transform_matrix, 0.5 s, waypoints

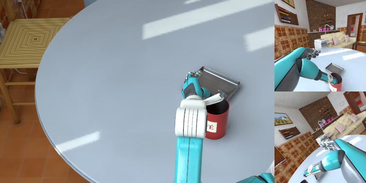R 355 -55 311, 13 99 6, 98 -14 11, 63, tips 10 -8 81, 14 69 82, 3 70 83, -8 70 80, -19 69 68. L 235 315 327, 61 -57 -55, -78 -53 -32, 63, tips 10 8 81, 14 -69 82, 3 -70 83, -8 -70 80, -19 -69 68. Camera -475 397 1019, 71 8 -70, 5 -100 -7
right matrix: -0.121 0.984 0.131 0.355 -0.043 -0.137 0.990 -0.055 0.992 0.114 0.059 0.311; gripper: 0.063; thumb: 0.010 -0.008 0.081; index: 0.014 0.069 0.082; middle: 0.003 0.070 0.083; ring: -0.008 0.070 0.080; little: -0.019 0.069 0.068
left matrix: 0.108 -0.785 0.611 0.235 -0.630 -0.529 -0.568 0.315 0.769 -0.323 -0.551 0.327; gripper: 0.063; thumb: 0.010 0.008 0.081; index: 0.014 -0.069 0.082; middle: 0.003 -0.070 0.083; ring: -0.008 -0.070 0.080; little: -0.019 -0.069 0.068

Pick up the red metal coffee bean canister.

right matrix: -0.121 0.984 0.131 0.355 -0.044 -0.137 0.990 -0.055 0.992 0.114 0.060 0.311
left matrix: -0.258 -0.917 0.303 0.301 -0.822 0.043 -0.568 0.290 0.508 -0.396 -0.765 0.235
